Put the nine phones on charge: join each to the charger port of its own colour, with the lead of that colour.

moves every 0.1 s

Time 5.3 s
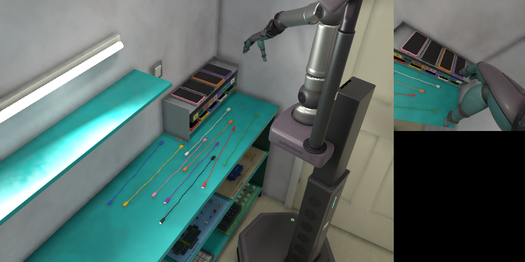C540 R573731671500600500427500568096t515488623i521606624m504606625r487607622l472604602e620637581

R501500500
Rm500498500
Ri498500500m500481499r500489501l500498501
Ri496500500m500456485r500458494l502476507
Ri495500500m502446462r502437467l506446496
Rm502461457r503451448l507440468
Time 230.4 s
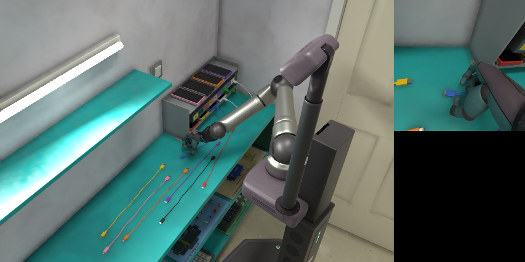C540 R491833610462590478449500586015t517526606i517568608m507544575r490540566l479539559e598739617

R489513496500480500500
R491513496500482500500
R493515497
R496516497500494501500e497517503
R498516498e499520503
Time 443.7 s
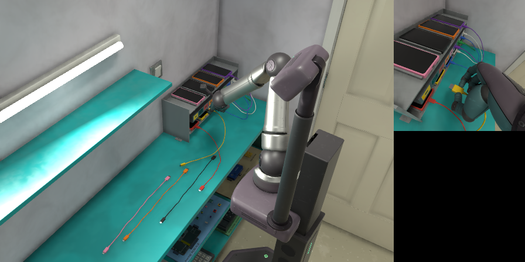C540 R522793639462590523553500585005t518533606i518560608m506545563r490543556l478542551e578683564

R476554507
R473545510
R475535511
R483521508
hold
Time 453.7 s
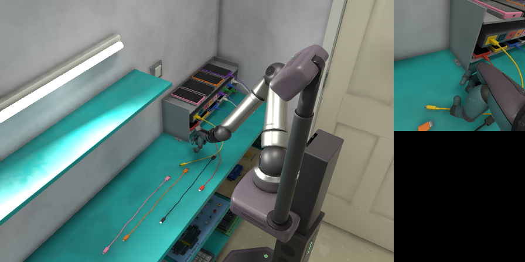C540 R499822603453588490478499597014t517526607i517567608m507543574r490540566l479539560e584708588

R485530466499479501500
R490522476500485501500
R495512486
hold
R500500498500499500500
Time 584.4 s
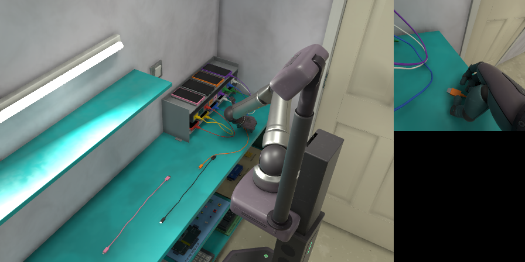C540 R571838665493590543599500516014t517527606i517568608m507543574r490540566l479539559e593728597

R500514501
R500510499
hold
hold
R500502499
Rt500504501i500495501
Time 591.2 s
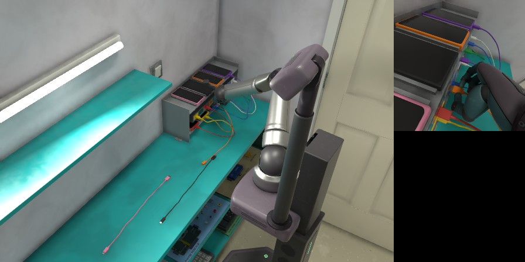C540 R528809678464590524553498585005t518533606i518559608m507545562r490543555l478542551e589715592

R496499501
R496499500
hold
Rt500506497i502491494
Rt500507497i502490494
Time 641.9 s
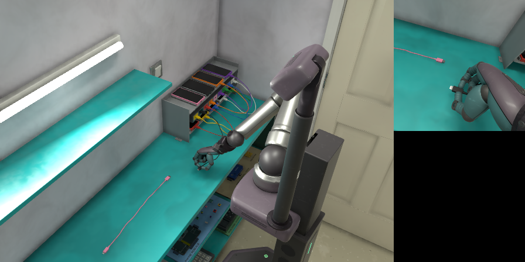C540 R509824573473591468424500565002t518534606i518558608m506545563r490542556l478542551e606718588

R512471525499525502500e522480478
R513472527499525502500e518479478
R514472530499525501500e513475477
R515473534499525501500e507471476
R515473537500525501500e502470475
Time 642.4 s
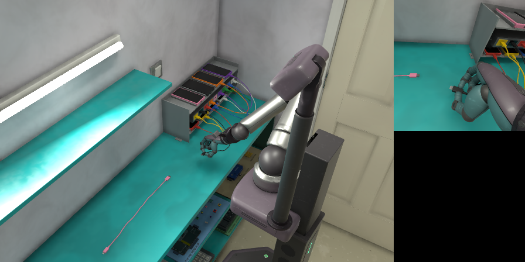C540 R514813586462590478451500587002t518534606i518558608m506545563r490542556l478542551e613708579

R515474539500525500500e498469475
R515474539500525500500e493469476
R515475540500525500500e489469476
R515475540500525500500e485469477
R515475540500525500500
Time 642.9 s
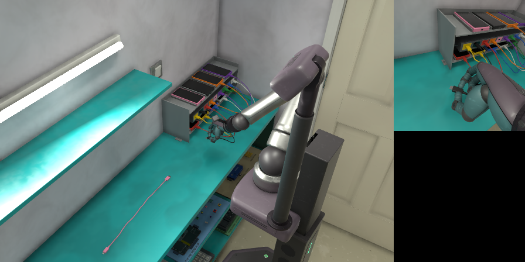C540 R520803603457590492483500599002t518534606i518558608m506545563r490542556l478542551e610696569

R515475541501525500500
R515476540501525500500
R515477545501524500500
R516479551500523500500e477484489
R516480557500522500500e480491496
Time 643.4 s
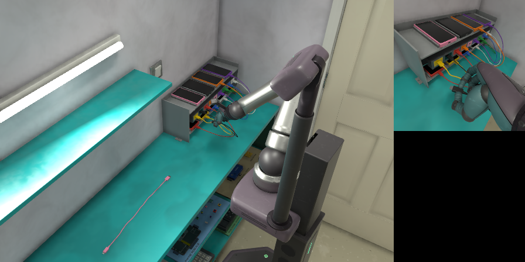C540 R526794621456590507517500599002t518534606i518558608m506545563r490542556l478542551e601686562

R516482560500521500500e483497503
R516483561500520500500e485502509
R515484561500520500500e487506514
R514486562500520500500e489511520
R512489561500520500500e490516525
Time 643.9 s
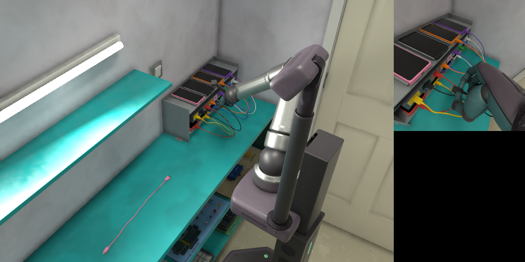C540 R532787647460590519543500590002t518534606i518558608m506545563r490542556l478542551e596686565

R508495557500516499500i501494496r500501500
R504501549t500506497i502493496
R499507542
R496511537t500505498i501494497
R495514535
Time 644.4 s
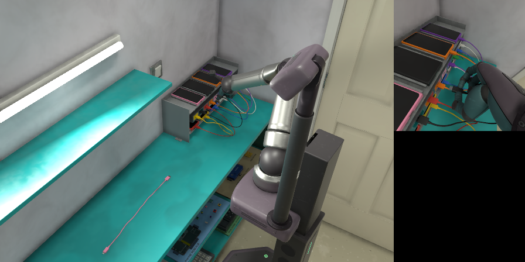C540 R533789666463590523553500585002t518534606i519558608m506545563r490543556l478542551e593695576

R494515534
R495512527i501494496
R497507517
hold
hold
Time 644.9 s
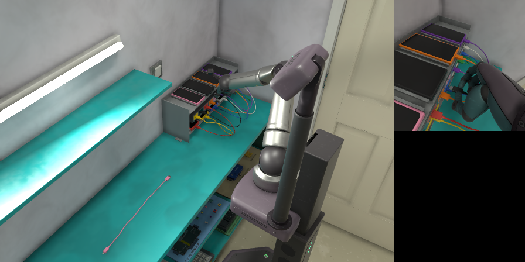C540 R532793675463590523553500585002t518534606i518558608m506545563r490543556l478542551e591702583

hold
hold
hold
R500499498
hold
hold
R500498498
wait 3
R498499501501500499500
R495499504501500498500
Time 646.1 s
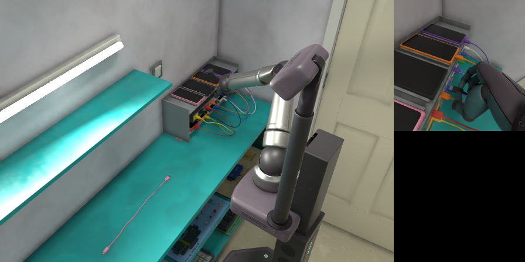C540 R531793675463590523553500585002t518534606i518558608m506545563r490543556l478542551e590702583

R492499506
R491499506
R493499504
R495499502
hold
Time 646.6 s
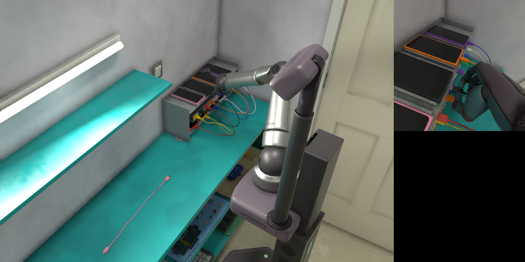C540 R528793677465591524553498585002t518534606i518558608m506545563r490543556l478542551e588704585

hold
hold
R500499499502501499500
R499499499
R498499500502500498500
R497498501
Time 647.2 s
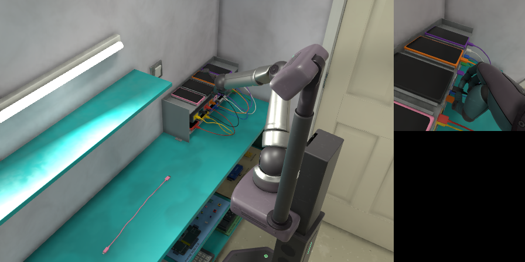C540 R528793677466590525554497584002t518534606i518558608m506545563r490543556l478542551e587704585

R497499501
R497499501
R496499500500501500500
R495499500
hold
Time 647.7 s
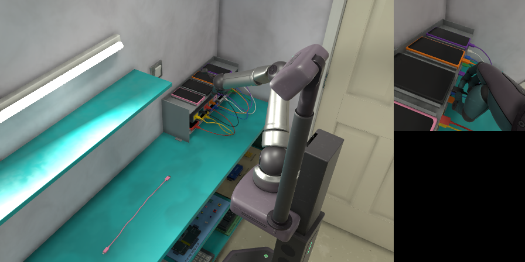C540 R527793678467591526554496584002t518534606i518558608m506545563r490543556l478542551e585704586

R497499500501501500500t500506497i501493496
Rt501507497i502492496
Rt501509496i502491495
Rt502510495i502490494
Rt502512494i502488493
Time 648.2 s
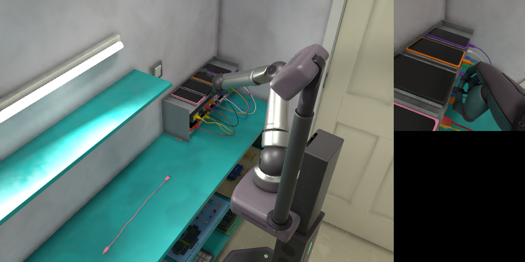C540 R527793679467591527555495584002t517534606i519558608m506545563r490543556l478542551e585704586

Rt502513493i502487492
hold
Rt502512494
hold
hold
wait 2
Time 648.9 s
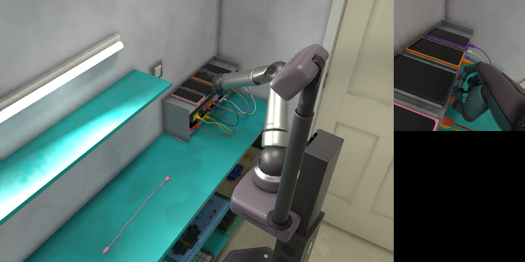C540 R527793679467591527555495583001t517535606i522557608m506545563r490543556l478542551e585705586

R498499498499502501500t504519489i501481486m500500501
R497499498498503502500t505526482i502475479
R496499498497504502500i504475479
R495499499498503501500t506528480i506473478m500500499
R493499500499502500500
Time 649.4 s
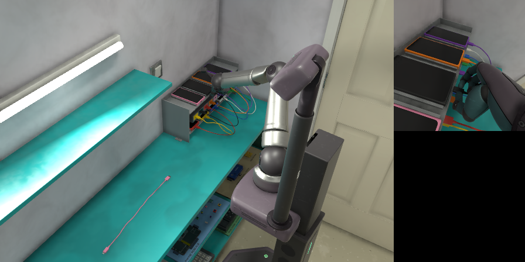C540 R526793678466591526558498581002t517535606i518558608m506545563r490543556l478542551e584705586

R492499501500502500500t506528479
hold
R494499501
hold
hold
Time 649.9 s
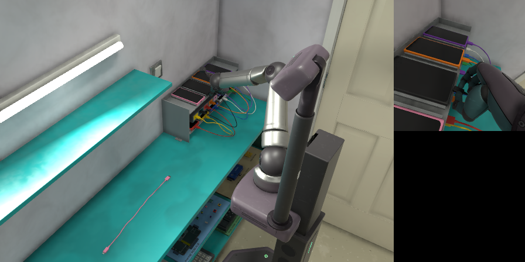C540 R525793679467591526560498580001t517535607i518558608m506545562r490543556l478542551e583706587

hold
hold
hold
hold
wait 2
R495499501500495500500
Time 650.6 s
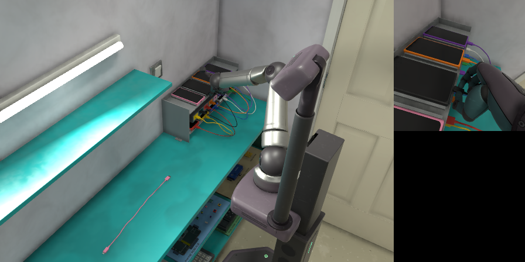C540 R525793679467591526560498580001t517535607i518558608m506545562r490543556l478542551e583706587

R495499501500492500500
R495499501500492500500
hold
hold
hold
hold
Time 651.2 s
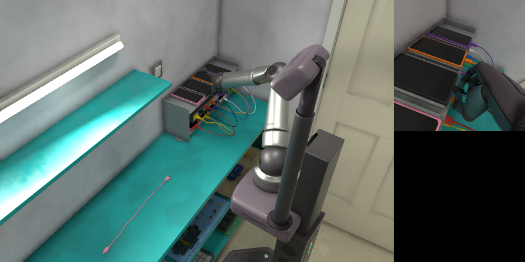C540 R525793679466591524554498584001t518535607i518558608m506545562r490543556l478542551e585706587

R496499500502497500500t503516491i503485491
R498499500502495499500t501500500i500499500
R499499500502495499500t500498500i500502500
Rt500495501i499504500
Rt500495500i499505500m500499503r500499502l500499501
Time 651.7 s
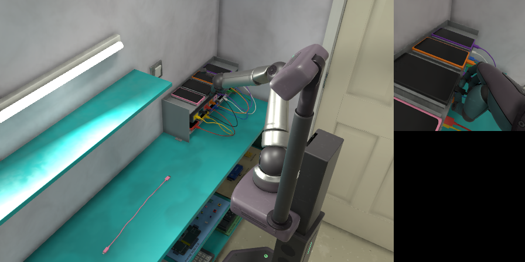C540 R525793679465591524550496586006t518532607i518561608m506545563r490543556l478542551e585705586

Ri499505500m500499507r500499504l500499503
Rt500499499i500502499m500498507
R502499498m500500506r500499506l501499506
R507499495i500499500m500500505r500499505e507499498
R512498492r500499505l500500503
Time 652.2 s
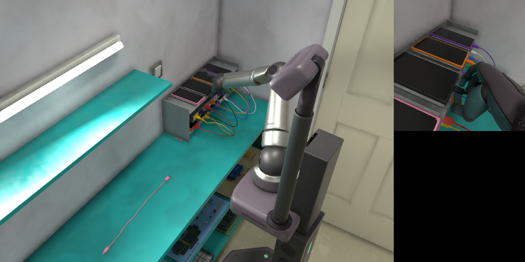C540 R526793679465591524550496587009t518530606i518564608m506543573r490541564l478540558e586705586

R518498489r500500502l500500502
R518498488m500500501r500500501
R514499490
hold
Rl501499500
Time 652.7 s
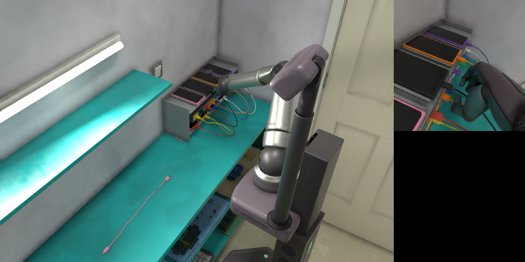C540 R531793675465591524550496586009t518530606i518564608m506543574r490540566l478540559e590702583

hold
hold
R507487493i500501499
R512477486t499496500i499504499
R507477473501505501500
R495487460501511502500i500502500
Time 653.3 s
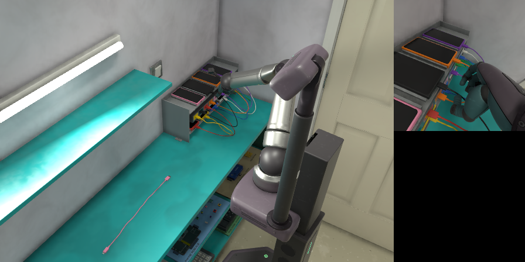C540 R534788672465591525551496586013t517527606i517567607m506543574r490540566l479539559e592698579

R480502450501516502500
R471512446500519502500e471491497
R466517444501520501500e466498503
R465519443501520501500
R465520442501520501500
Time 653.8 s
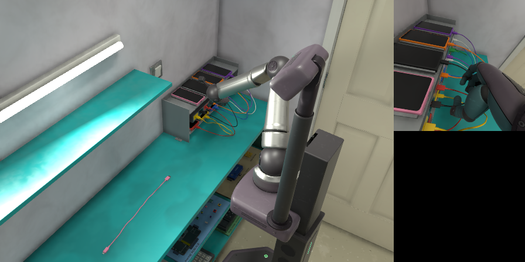C540 R523792652470589534570497571014t517526606i517567607m506543574r490540566l479539559e581694577

R465520442501520502500
R464521443501520502500
R464521443501520502500
R464521443501520501500e449522509
R464521443501520501500e448525507
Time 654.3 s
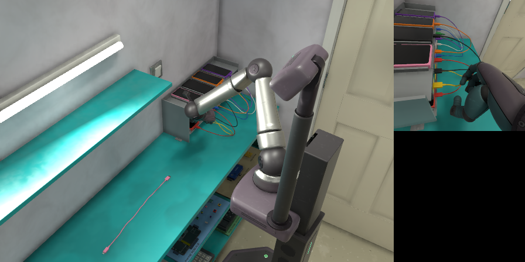C540 R509800630479588543587498549014t517526606i517567607m506543574r490540566l479539559e562699581

R464521443501520501500e447528505
R464521443501520501500e446530502
R465521443501520501500
R465521443502520501500
R465521444502520501500
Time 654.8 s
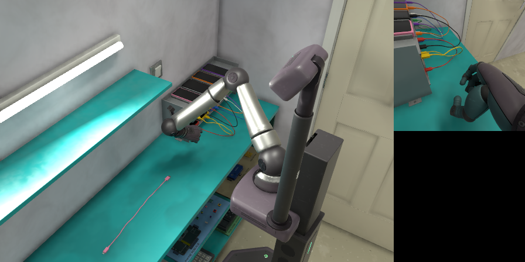C540 R494808608490587549597498523014t517526606i517567607m506543574r490540566l479539559e540710581

R465521444502520501500
R465521444502520501500
R465521444502520501500
R465521444502520501500e451535473
R465521445501520501500e452532467
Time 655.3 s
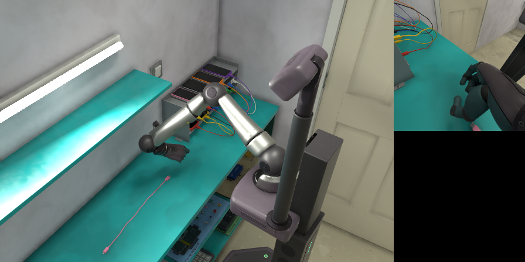C540 R480817586503585552600499495014t517526606i517567607m506543574r490540566l479539559e519724575

R466523447501520500500
R468525450501519500500
R473529456502518500500
R478529463502515501500
R486522476501511501500
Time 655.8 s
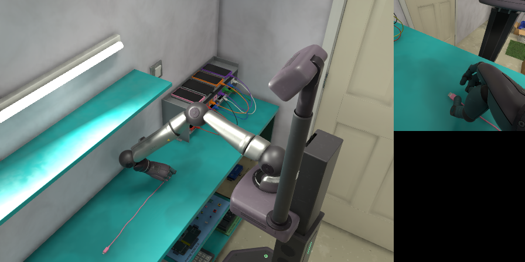C540 R467827567517584552595500469014t517526606i517567607m506543574r490540566l479539559e504739562

hold
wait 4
R501499500
hold
R502499501
hold
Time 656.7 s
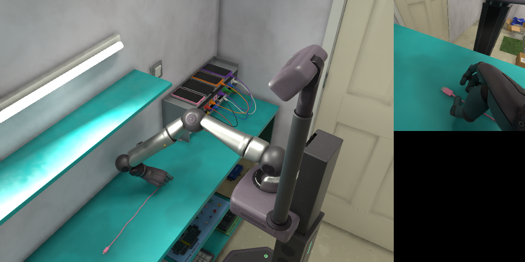C540 R465830564519584551593500464014t517526606i517567607m506543574r490540566l479539559e502743560

hold
hold
hold
R505506507
R509512513
R512518517
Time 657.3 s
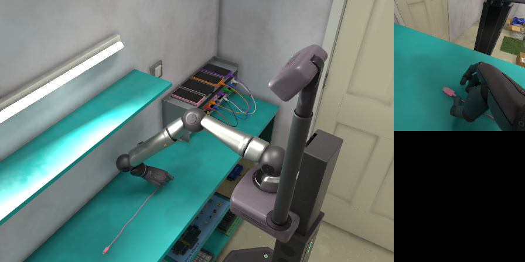C540 R466832566519584551593500464014t517526606i517567607m506543574r490540566l479539559e502744561

R512520517
R509520512
R506519507
R503517503
R501514501
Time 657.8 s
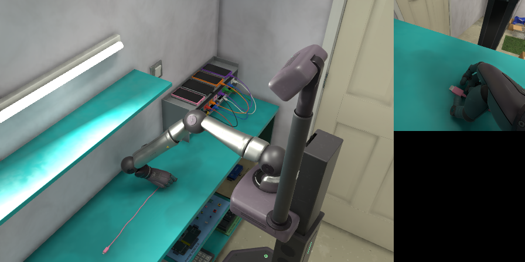C540 R470840570519584551593500464014t517526606i517567607m506543574r490540566l479539559e503748563

R501509500
hold
Rt500504501i500496501
hold
Ri500496501
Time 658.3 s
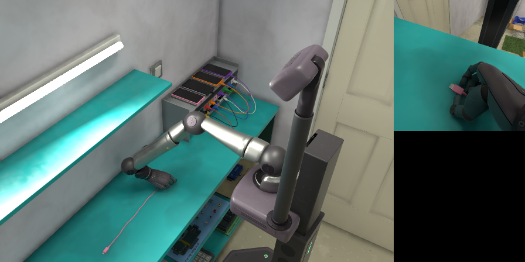C540 R469841570519584551593500464011t518528606i518565607m506543574r490540566l479539559e503749563

Rt499503500i500495500
Rt499503500
Rt499499500i500496500
Rt499497500i500496501
hold
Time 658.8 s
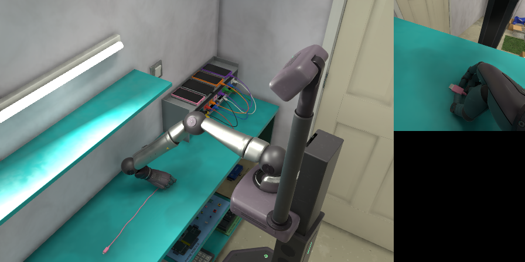C540 R469841570519584550593500464007t518530606i518560607m506543574r490540565l479539559e503749563

Ri500496501
R501504501i500496501r500500501
Ri500500501
Rt500505499i501497498m500500499r500500499l500501499
Rt500510497i501492496m500500497r500500497l500500498
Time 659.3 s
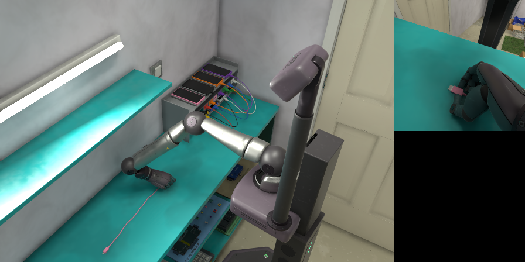C540 R469841570520584550593500464007t518529606i519558607m506543574r490540566l479539559e503749563

Rt500514495i502489494l501500497
R501502501t500511495i502488493m500500497r500500497l501500497
R502497500m500500497r500500497
R502488500m500500497r500500497l500500498
R502476500m500500497r500500497l500500498
